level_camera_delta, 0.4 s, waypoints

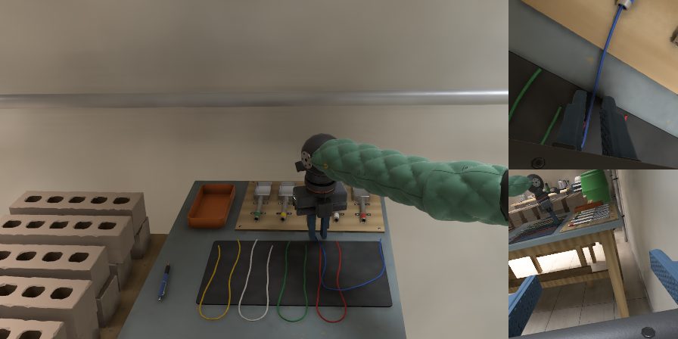R 844 613 1468, -100 7 2, 2 3 100, 110. L 111 698 1268, -4 98 18, 98 1 18, 16. Camera 1544, -2 39 92, 100 5 0

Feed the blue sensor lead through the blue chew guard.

R500500500500500500500 L501510498499499500500
